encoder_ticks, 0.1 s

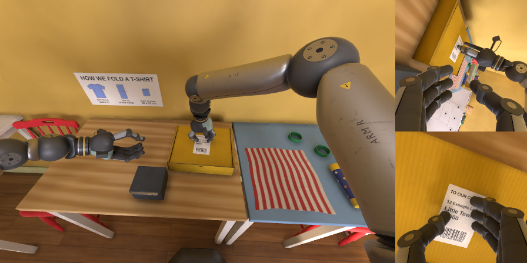R joints 109 -1 -125 78 -60 15 -120, 609 -2 98, 17 -5 -98, 32 -94 10, 31, tips 0 -26 146, 23 22 147, 0 23 146, -23 23 147. L joints 95 92 -112 125 -18 25 -108, 478 228 204, 40 -82 -40, 27 -31 91, 25, tips 0 23 145, 23 -21 146, 0 -21 147, -23 -21 147. Torso joints 685. Base. Head 2 46. Camera 135 5 633, 69 2 -72, 3 -100 0
3288,2042,630,2938,1361,2223,687,31,0,-26,146,23,22,147,0,23,146,-23,23,147,3125,3100,779,3471,1846,2328,823,25,0,23,145,23,-21,146,0,-21,147,-23,-21,147,685,0,0,2048,2068,2570

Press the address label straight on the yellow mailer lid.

3285,2044,633,2953,1361,2212,698,30,0,-25,146,23,23,147,0,23,147,-23,23,146,3125,3099,779,3470,1847,2328,823,25,0,23,145,23,-22,146,0,-20,146,-23,-21,146,685,0,0,2048,2067,2571
